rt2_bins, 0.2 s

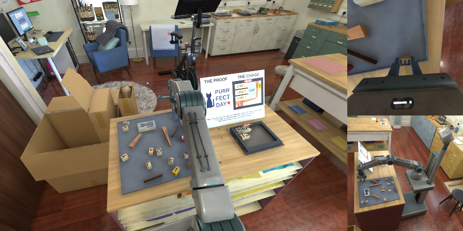R 744 -103 26, -1 0 -100, 99 -13 -1, 29. Base. Camera 4 126 719, 72 -21 -67, -29 -96 0

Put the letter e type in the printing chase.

0 128 128 128 128 128 128 255 128 128 128
